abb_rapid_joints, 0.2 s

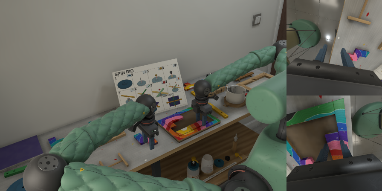R joints 121 58 -119 135 -80 77 -7, 540 -233 31, 0 0 -100, -98 20 0, 38. L joints 120 49 -107 132 -72 82 -24, 549 149 112, 0 0 -100, 98 -21 0, 45. Torso joints 471. Base. Camera -146 741 889, 66 -56 -50, -67 -74 -7
T_ROB_R: MoveAbsJ [121.3,58.2,-119.5,135.4,-80.4,77.3,-6.5], vmax, fine, tool0;
T_ROB_R: g_MoveTo 37.7;
T_ROB_L: MoveAbsJ [120.1,49.1,-107.1,131.7,-71.9,82.0,-23.7], vmax, fine, tool0;
T_ROB_L: g_MoveTo 44.6;
Set_torso [471.0];
Set_base [0.0,0.0,0.0];

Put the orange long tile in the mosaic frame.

T_ROB_R: MoveAbsJ [121.4,58.3,-119.4,135.5,-80.3,77.4,-6.6], vmax, fine, tool0;
T_ROB_R: g_MoveTo 52.7;
T_ROB_L: g_MoveTo 44.0;
